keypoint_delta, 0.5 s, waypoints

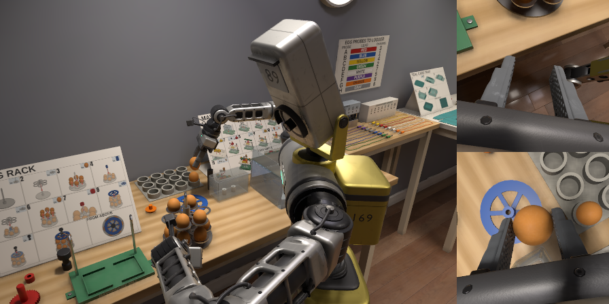R -127 584 1209, -46 88 -10, -22 0 98, 42. L -113 629 714, 3 69 72, 100 0 -3, 40. Base. Camera 1617, 0 41 91, 100 0 0

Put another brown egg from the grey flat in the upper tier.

R508484442560500464504500423 L500500500
